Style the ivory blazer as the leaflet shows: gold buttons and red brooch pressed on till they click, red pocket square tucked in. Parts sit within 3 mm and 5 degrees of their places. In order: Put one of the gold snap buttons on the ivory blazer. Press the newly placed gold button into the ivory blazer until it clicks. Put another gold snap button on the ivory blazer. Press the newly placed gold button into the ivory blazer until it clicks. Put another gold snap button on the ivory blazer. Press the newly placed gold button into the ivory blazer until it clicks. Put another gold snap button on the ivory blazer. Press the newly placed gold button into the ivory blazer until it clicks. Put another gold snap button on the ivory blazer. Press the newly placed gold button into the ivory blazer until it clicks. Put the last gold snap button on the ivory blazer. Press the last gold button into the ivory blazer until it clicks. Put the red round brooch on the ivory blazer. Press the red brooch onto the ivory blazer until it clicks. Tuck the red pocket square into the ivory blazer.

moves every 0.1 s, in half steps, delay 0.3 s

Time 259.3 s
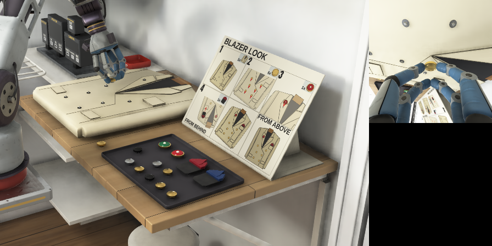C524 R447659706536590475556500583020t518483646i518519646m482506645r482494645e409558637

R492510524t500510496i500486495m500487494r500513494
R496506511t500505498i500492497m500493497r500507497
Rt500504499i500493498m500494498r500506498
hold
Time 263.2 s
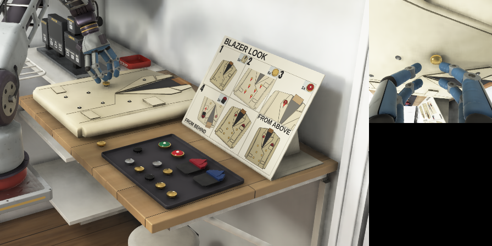C524 R439664717535590475559500581033t518476647i518525646m482524646r482476646e405572647

R502518498
R503518495
R501518496i500501502
Ri500501503
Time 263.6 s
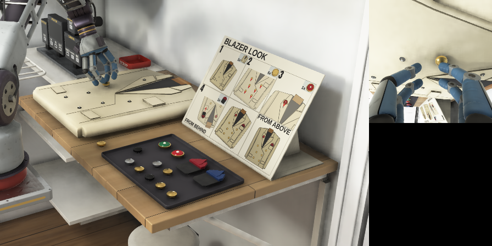C524 R438666715536590475559499581032t518476647i518524645m482525646r482476646e404570646

hold
Ri500502504
R501514496t500497500i500505504m500502500r500497500
R501502494i500506504
R502486487494502501500i500507504
R506474460496508501500i500507503
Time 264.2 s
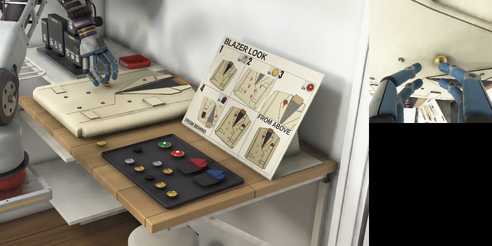C524 R438666715536590476559498581032t518476647i518523645m482525646r482476646e404569646

R510468427500514502500i500501500
R512476404501516504500i500498498m500501500
R512488394501518504500
R511496390500518502500
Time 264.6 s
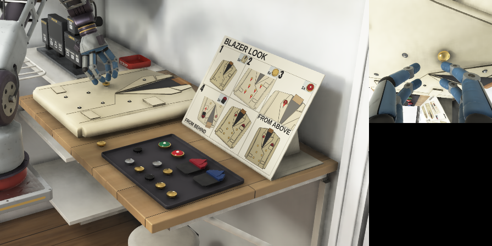C524 R439663711534590474561500579041t518473647i518530649m482526646r482473646e405566643

R513496387500518502500
R513498389503518504500
R511498390503518504500
R511500390500518502500
